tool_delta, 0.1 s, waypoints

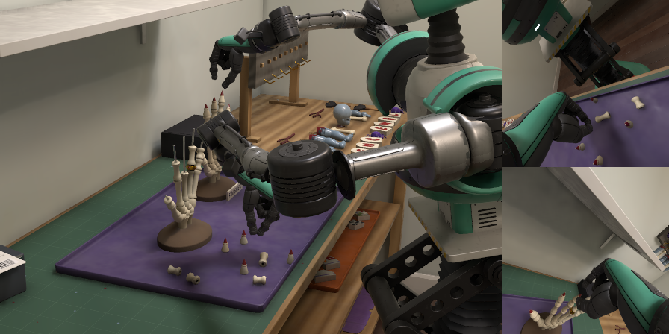R -61 342 1697, -29 92 26, -68 -39 62, 11, tips 15 29 124, 15 65 125, 6 44 74, -10 40 66, -21 39 60. L 28 572 1366, -14 98 13, -98 -12 -12, 0, tips 15 -41 125, 16 -54 126, 6 -44 74, -10 -40 66, -21 -39 60. Base. Camera 644, 1 31 95, 100 -3 0

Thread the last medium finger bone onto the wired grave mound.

R500501500500500499499t500500500i500500500m500500500r500500500l500500500 L510489508507508511511t500514500i499488500m500501501r500500500l500500500 B500500500
